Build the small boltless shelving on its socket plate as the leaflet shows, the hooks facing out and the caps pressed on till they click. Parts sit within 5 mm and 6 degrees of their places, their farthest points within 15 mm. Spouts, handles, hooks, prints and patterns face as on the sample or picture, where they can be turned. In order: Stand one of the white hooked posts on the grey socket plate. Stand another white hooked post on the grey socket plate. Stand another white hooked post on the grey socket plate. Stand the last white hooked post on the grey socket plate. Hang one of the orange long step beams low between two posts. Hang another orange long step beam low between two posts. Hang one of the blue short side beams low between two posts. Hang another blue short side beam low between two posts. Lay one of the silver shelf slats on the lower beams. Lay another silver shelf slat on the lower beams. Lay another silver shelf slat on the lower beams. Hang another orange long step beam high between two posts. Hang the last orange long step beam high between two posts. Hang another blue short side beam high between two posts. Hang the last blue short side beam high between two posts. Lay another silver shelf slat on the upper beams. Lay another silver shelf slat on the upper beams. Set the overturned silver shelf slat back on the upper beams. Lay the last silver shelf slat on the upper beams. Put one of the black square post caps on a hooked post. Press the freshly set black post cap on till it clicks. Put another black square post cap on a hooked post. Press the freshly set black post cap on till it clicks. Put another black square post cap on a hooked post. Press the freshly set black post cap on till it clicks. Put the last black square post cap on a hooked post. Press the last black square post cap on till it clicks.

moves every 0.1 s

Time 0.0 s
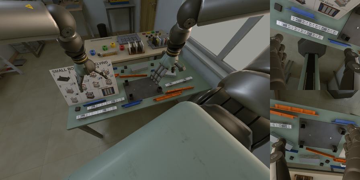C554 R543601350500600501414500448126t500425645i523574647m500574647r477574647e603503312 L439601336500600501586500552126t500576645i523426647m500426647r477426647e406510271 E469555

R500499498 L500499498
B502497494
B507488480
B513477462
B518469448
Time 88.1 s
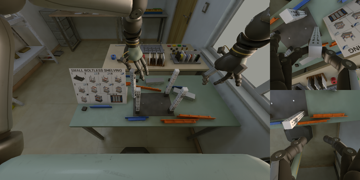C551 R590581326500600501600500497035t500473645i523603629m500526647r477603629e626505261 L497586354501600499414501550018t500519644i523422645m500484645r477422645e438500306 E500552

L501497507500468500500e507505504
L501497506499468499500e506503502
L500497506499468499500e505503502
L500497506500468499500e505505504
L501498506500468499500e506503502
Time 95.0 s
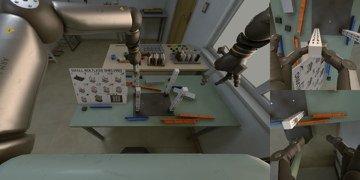C551 R590581326500600501600500497057t500463648i523596635m500538650r477596635e626505261 L502602371511599504496505400018t500519643i523422645m500484645r477422645e440518316 E500552

Rt500464498i500479512m500536497r500479512
Rt500475496i500486507r500486507
Rt500484496m500511497r500492503
Ri500497501
Rt500495498
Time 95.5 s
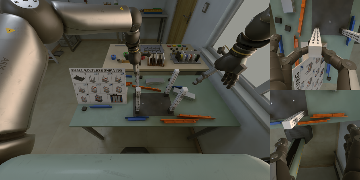C551 R590581326500600501600500497126t500426646i523575647m500573647r477574647e626505261 L502602371511599504496505400018t500519643i523422645m500484645r477422645e440518316 E500552

R499502497500502500500t500502499i500496500m500497500r500496500 Lt500483493m500527487
R498508495500505500500t500506500i500493500m500493500r500493500 L499500498t500499500m500501500
R497519491500511501500t500509500i500490500m500490500r500491500 L499499498t500501500m500500501
R495531486501518502500t500510500i500490500m500489500r500490500 Lm500499500
R494543481501525502500t500509500i500489500m500489500r500490500 Lt500501500
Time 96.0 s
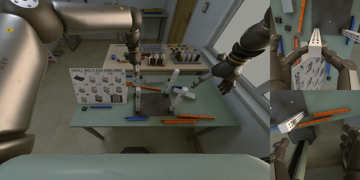C551 R589590323499600502598502480111t500434646i523564647m500563647r477564647e630511260 L502602371511599504496505400022t500521644i523422645m500481646r477422645e440518316 E500552

R494551478501530502500t500508500i500489500m500489500r500489500
R493554479501532502500t500506500i500489500m500489500r500489500e519545498 L499496499t500504500m500497500e503496499
R492554482502532503500t500506499i500489500m500489500r500489500e516544498 L499490499t500505499m500497499
R493553487503533502500t500506499i500489500m500489500r500489500e510538501 L499481499
R493552492503533502500t500508499i500489500m500489500r500489500e506532504 L499473498t500502500i500494497m500497500r500494497
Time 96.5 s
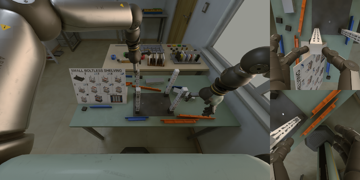C551 R586619314496600506570507429086t500443645i523548647m500547647r477548647e639533259 L502598371511599504496505400029t500525643i523422645m500478645r477422645e440515315 E500552

R493552494503533502500t500509500i500489500m500489500r500489500e503530507 L496472498t500501501i500487493m500497501r500488494
R493551496504533502500t500510500i500489500m500488500r500488500e500528510 L491481496i500484491m500497501r500486492
R493549497504532501500t500510500i500488500m500488500r500488500e500526511 L482489491t500501501i500487491r500487492
R494546497503529501500t500510500i500488500m500488500r500488500e498526513 L470493486500500501500i500489492r500488491
R494538497503523501500t500510500i500488500m500488500r500488500e498522511 L458495480499500502500i500492493r500490493
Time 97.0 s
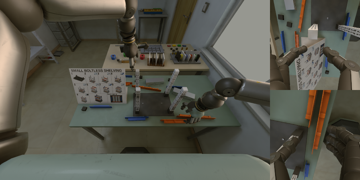C551 R583647312499599513518513403057t500455645i523531647m500530647r477531647e639548264 L494589368511599505495505400034t500527644i523405635m500475646r477405635e433509311 E500552

R496530497502517501500t500510500i500494500m500494500r500494500 L449494475499500502500i500493494r500493494
R497523498502510501500t500511500i500494500m500494500r500494500 L445494472499500502500r500496497
R498518499t500512500i500496500r500496500e498511504 L443494472499500502500i500497498r500499499e452493480
R499512499500501500500t500512500 L443494473499500502500r500497497e458486473
Rt500504499i500496499m500497499r500496499 L444494473499500502500i500496496r500498498e460487470
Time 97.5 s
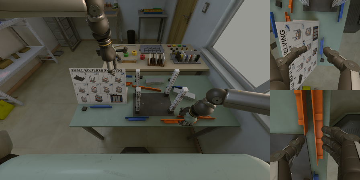C551 R582660312501599515501515401034t500470645i523522647m500522647r477522647e638554267 L466586354507600504495504400034t500527645i523400631m500475646r477399631e406504301 E500552

Rt500515495i500491497m500492497r500491497 L444494472498500502500i500498498r500498498e460495471
Rt500503500i500500499m500500499r500500499 L444494473498500502500r500497497e462501472
R499499499t500503500i500500499m500501500r500500501 L443494474499500502500r500497497e466496467
Ri500504501m500504501r500504501 L442494473499500503500e469494463
Rt500500501 L445494473e472500466
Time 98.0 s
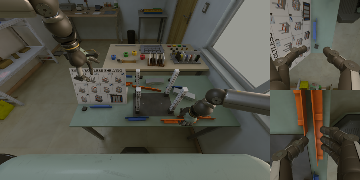C551 R582660312500599515500515401025t500477644i523519645m500520646r477520646e638554267 L435583340504600502495502400034t500527645i523398629m500475646r477399631e385502282 E500552

Ri500502501 L445494472499500502500e471507467
L449495475498500503500e475509471
L453495478e482505472
L465496484499500502500e490498477
L478497489e497496486
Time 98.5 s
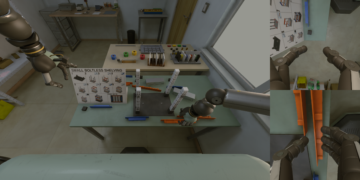C551 R582660312500599515501515401026t500477645i523521646m500521646r477521646e639554267 L409581328501600500495500400034t500527645i523398629m500475646r477399631e372505264 E500552

L489498494e500496494
L496499497
L499499499
hold
hold
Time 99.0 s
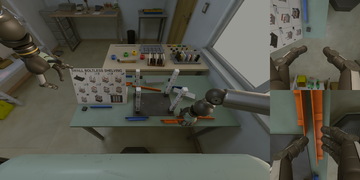C551 R582660312500599515501515401026t500477645i523521646m500521646r477521646e638554268 L406581327500600500495500400034t500527645i523398629m500475646r477399631e371504262 E500552

hold
hold
hold
L501499499
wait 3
R501503500t500504500i500497500m500498500r500497500
R503508501t500505500i500496500m500496500r500496500
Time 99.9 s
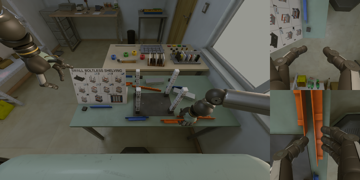C551 R582661313500599515501515401025t500477645i523521646m500521646r477521646e638555268 L406581327500600500495500400034t500527645i523398629m500475646r477399631e371504262 E500552

R502511501t500505500i500496500
R501512501501500500500t500505500i500495500m500496500r500496500
R500511501t500505500i500496500m500496500r500496500
R500509500t500505500i500495500r500496500
R500505500t500505500i500495500m500496500r500496500
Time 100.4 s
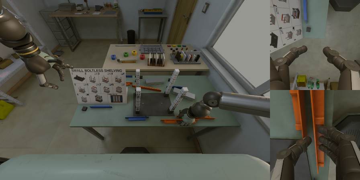C551 R583667313501599516501516401013t500484645i523514646m500515646r477515646e638557269 L406581327500600500495500400034t500527645i523398629m500475646r477399631e371504262 E500552

Rt500505500i500495500m500496500r500496500
R500500499t500505500i500495500r500496500
Rt500505500i500495500m500496500r500496500
Rt500505500i500495500m500496500r500496500
Rt500501500i500499500r500496500
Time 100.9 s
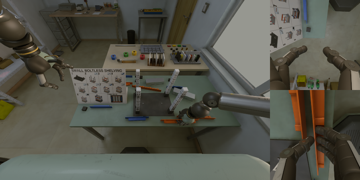C551 R583667314501599516500516401002t500490645i523509647m500510646r477509646e638557269 L406581327500600500495500400034t500527645i523398629m500475646r477399631e371504262 E500552

Ri500500499m500496500r500496500
Rt500500499m500496500r500501500
Rt500502499i500499500m500501500r500499500
R500499499t500515493i500492497m500495497r500493497
R500496499t500528484i500485494m500488494r500486494
R500492499t500535476i500480490m500482491r500481490
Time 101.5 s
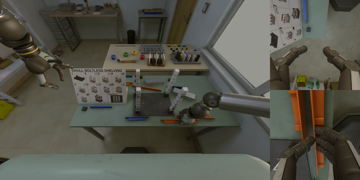C551 R583667313501599516500516401000t500492645i523508646m500508646r477507646e638557269 L406581327500600500495500400034t500527645i523398629m500475646r477399631e371504262 E500552

R500483500t500533477m500482491r500481490
R499476500t500531478r500480490
R499476499i500480490
R500483499m500481491
R500490499
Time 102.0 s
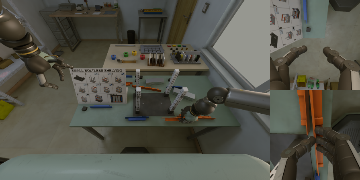C551 R583657314500599516500516401000t500494644i523508646m500508646r477507646e639554266 L406581327500600500495500400034t500527645i523398629m500475646r477399631e371504262 E500552

hold
R500498500
hold
hold
hold
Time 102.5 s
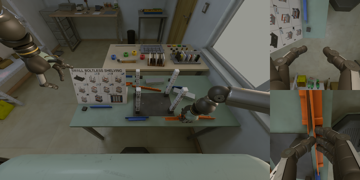C551 R583656314500599516500516401000t500493644i523508646m500508646r477507646e639554266 L406581327500600500495500400034t500527645i523398629m500475646r477399631e371504262 E500552

R499493499
R499484501499499500500
R499471503
R498459505499498500500t500530479m500481490r500480489
R497448506498497499500
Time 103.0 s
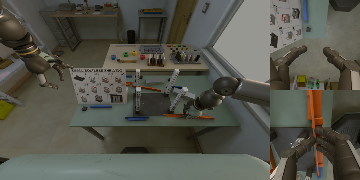C551 R582642315500599515503515401000t500493644i523508646m500508646r477507646e639550265 L406581327500600500495500400034t500527645i523398629m500475646r477399631e371504262 E500552

R497443507497498499500e495477508
R497445508497498500500e495476507
R497453506498498500500e496478505
R497454506498498500500e494469505
R498453506498498500500e490460503
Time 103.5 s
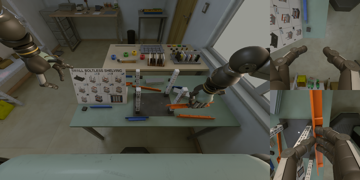C551 R581614319499599511507511401000t500493644i523508646m500507646r477507646e637537267 L406581327500600500495500400034t500527645i523398629m500475646r477399631e371504262 E500552

R498450506498498499500e489456500
R497448506498497499500e486454498
R497447507498497500500e484455496
R496454510498498500500t500530480i500479489e483462500
R494467513498498500500e483472507
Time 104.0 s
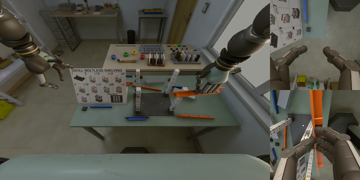C551 R579588324500600507512507401000t500493644i523508646m500507646r477507646e630514265 L406580327500600500495500400034t500527645i523398629m500475646r477399631e372504262 E500552

R489480522498497500500e476471515
R484489533498496500500e469471524
R479492544499496499500e462476535
R475493552498495499500e455482543
R474493554498494500500e450487545
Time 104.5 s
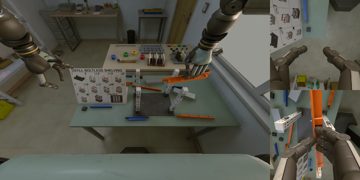C551 R568583346500600502520502402000t500493644i523507646m500507646r477507646e612501280 L406580327500600500495500400034t500527645i523398629m500475646r477399631e372504262 E500552

R473493555498494500500e446492544
R474493554499495499500e442497542
R474492554499495499500e435503540
R478494547499495500500e438508534
R482498537499497500500
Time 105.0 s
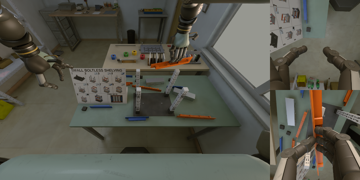C551 R555580374501600497530497404000t500493644i523507646m500507646r477507646e581500301 L406580326500600500495500400034t500527645i523398629m500475646r477399631e372504261 E500552

R486507526t500529481
R488520515499502500500
R489535509499505500500
R488548507498507499500 L502499499
R485556507498508499500
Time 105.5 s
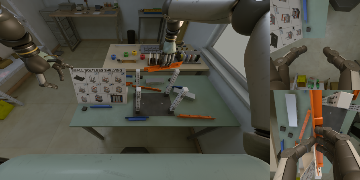C551 R547598382501600494522493403000t500493644i523507646m500507646r477507646e567512312 L406580327500600500495500400034t500527645i523398629m500475646r477399631e372504262 E500552

R483558508498509500500
R484557507498509500500
R484557506498508500500
R486550505499507500500
R489538504499506500500
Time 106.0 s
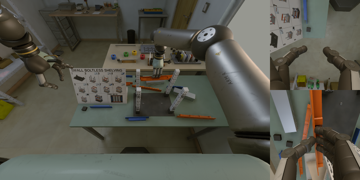C551 R538628386500599489507489401000t500493644i523507646m500507646r477507646e557534320 L406580326500600500495500400034t500527645i523398629m500475646r477399631e372504261 E500552

R494526499499504500500
R497514494500502500500
R500507489
R501504485
R502500488
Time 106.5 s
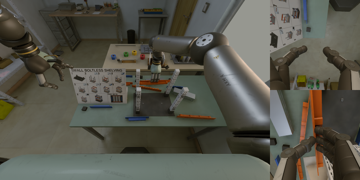C551 R536635382500599488504488401000t500493644i523507646m500507646r477507646e558539322 L407580326500600500495500400034t500527645i523398629m500475646r477399631e372504261 E500552

R501499494
R500499497
Rt500528482i500478488r500479489
R501498498
hold
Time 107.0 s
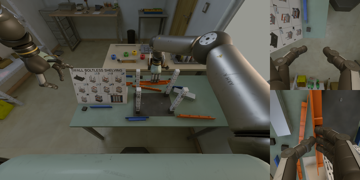C551 R536635382500599488504488401000t500493644i523507646m500507646r477507646e560538321 L407581326500600500495500400034t500527645i523398629m500475646r477399631e372504261 E500552

hold
hold
R501499498
R502499497
hold
hold
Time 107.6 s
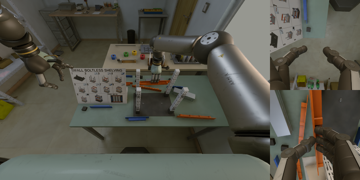C551 R537635381500599488504488401000t500493644i523507646m500507646r477507646e561538321 L406580326500600500495500400034t500527645i523398629m500475646r477399631e372504261 E500552

R503498497
R503498495499499500500
R502498494499497500500
R501499494499497500500
R499499495500498500500
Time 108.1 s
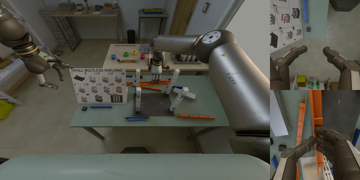C551 R537635380501599487507487401000t500493644i523507646m500507646r477507646e562537321 L406580326500600500495500400034t500527645i523398629m500475646r477399631e372504261 E500552

R497499495
R497499496500501500500
R499500496500502500500
R500500494500504500500
R501500492500505500500t500528483m500480489r500479488
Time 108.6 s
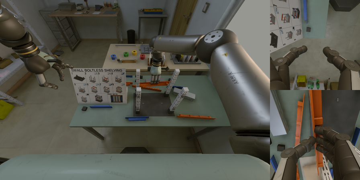C551 R536635378501599487505487401000t500493644i523507646m500507646r477507646e563537321 L407580326500600500495500400034t500527645i523398629m500475646r477399631e372504261 E500552

R502501491500504500500
R503501490500503500500
R502503490
R502505490
R502506491
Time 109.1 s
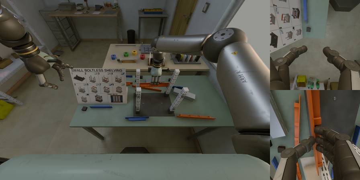C551 R536636375500599489500489401000t500493644i523507646m500507646r477507646e568536320 L406581326500600500495500400034t500527645i523398629m500475646r477399631e372504261 E500552

hold
hold
hold
R502507492
R502511491
R502513492498501500500
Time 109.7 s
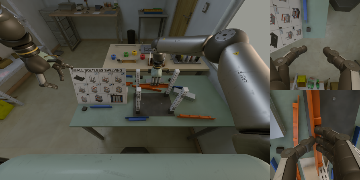C551 R536637374500599488500488401000t500493644i523507646m500507646r477507646e569537320 L407581326500600500495500400034t500527645i523398629m500475646r477399631e372504261 E500552

R502513494
R502515495499500500500
R502515496
R502514496
R502514497
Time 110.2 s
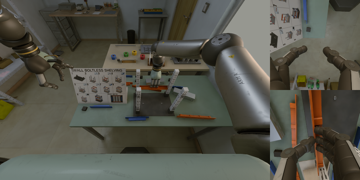C551 R536642374499599488499488401000t500493644i523507646m500507646r477507646e569540321 L407580327500600500495500400034t500527645i523398629m500475646r477399631e372504262 E500552

R502515498
R502514500
R502512500
R502509499
R502509498
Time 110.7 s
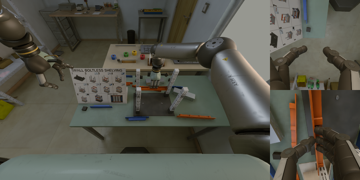C551 R536645375500599487499487401000t500493644i523507646m500507646r477507646e567543322 L407580327500600500495500400034t500527645i523398629m500475646r477399631e372504262 E500552

hold
Rt500532477i500482491m500483492r500482491
hold
hold
R502504498t500517491i500490496m500491496r500490496
R502501498500500500500t500499501i500499500m500499500r500499500
